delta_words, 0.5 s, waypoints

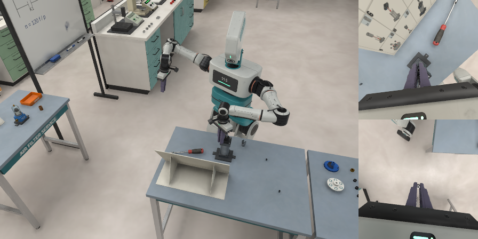R -148 1088 1592, -13 99 5, -38 0 -93, 9. L 227 1185 1155, 0 100 0, -54 0 84, 9. Base. Camera 1348, -2 65 76, 100 3 0

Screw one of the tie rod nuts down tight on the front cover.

R right 0 close 9 L away 8 cw 55 open 15 B500500500
